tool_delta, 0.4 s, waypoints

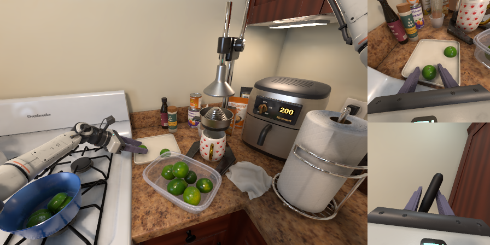R 194 -231 618, -27 -31 91, 96 -18 23, 44. L -201 446 572, 62 62 48, 61 0 -79, 60. Base. Head 0 29. Camera 1378, 0 48 88, 100 0 0

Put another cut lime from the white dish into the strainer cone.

R500500500 L500500500500500500494 B500500500
